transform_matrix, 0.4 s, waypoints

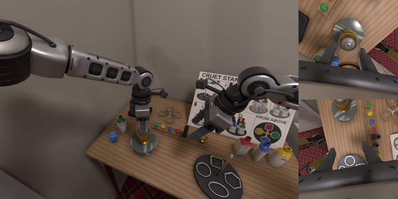R 386 -186 202, 20 38 -90, 89 -46 0, 66. L 475 -13 143, 0 0 -100, -100 2 0, 57. Base. Camera 127 -8 517, 81 -7 -58, -9 -100 0
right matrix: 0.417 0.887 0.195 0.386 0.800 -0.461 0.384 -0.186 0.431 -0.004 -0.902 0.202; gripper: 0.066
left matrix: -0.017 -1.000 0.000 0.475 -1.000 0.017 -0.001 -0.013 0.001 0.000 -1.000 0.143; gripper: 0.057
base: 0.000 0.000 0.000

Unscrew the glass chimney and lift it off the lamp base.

right matrix: 0.418 0.887 0.195 0.386 0.800 -0.461 0.384 -0.186 0.431 -0.004 -0.902 0.202
left matrix: -0.019 -1.000 0.000 0.475 -1.000 0.019 -0.001 -0.013 0.001 0.000 -1.000 0.173; gripper: 0.047
